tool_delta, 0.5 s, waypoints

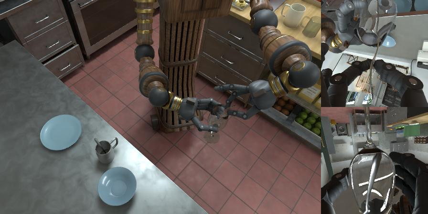R 217 783 484, 93 17 -32, 32 0 95, 64, tips 0 -44 145, 23 31 147, 0 37 147, -23 36 147. L 238 670 452, -71 70 -3, 34 30 -89, 0, tips 0 8 144, 23 -77 145, 0 -8 146, -23 -79 145. Camera 1041, 1 82 57, 100 -1 0

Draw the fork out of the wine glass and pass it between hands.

R500500499500500500485t500514499i500493499m500493499r500493499 L498500500500500500500t500480489i500500500m500531480r500500500
